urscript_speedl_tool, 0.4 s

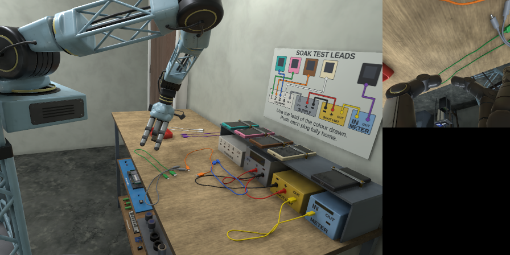R -136 411 1024, -21 98 -4, -8 -6 -99, 19, tips 0 -22 158, 30 125 157, 0 20 160, -30 125 157. Base. Camera 489, 2 32 95, 100 -7 0

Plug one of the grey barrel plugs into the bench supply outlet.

speedl(in_tool([0.033, 0.028, -0.007, -0.23, 0.02, -1.07]), a=5)
rq_move(224)
set_thumb([0.000, 0.000, 0.000])
set_index([0.000, 0.000, 0.000])
set_middle([0.000, 0.000, 0.000])
set_ring([0.000, 0.000, 0.000])
set_base([0.000, 0.000, 0.000])
